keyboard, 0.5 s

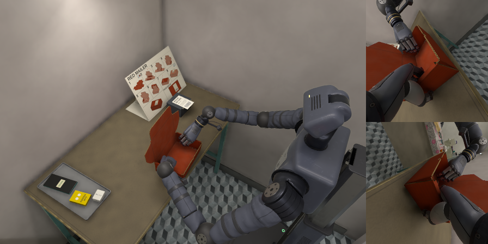R 41 1178 957, -46 86 20, -39 0 -92, 3, tips 14 40 123, 19 58 124, 4 58 123, -12 57 120, -27 58 109. L -59 1175 761, -31 94 14, -42 0 -91, 28, tips 15 -29 123, 21 -71 124, 5 -72 124, -12 -70 122, -28 -72 109. Base. Camera 2019, 2 73 69, 100 -2 0

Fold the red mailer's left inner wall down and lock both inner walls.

R> x3 index 0 -1 -1 L> a5 f2 s3 i2 j5 x26 thumb 1 -10 -3 index -1 8 -1 middle 0 7 -1 ring 0 4 0 little 0 5 0
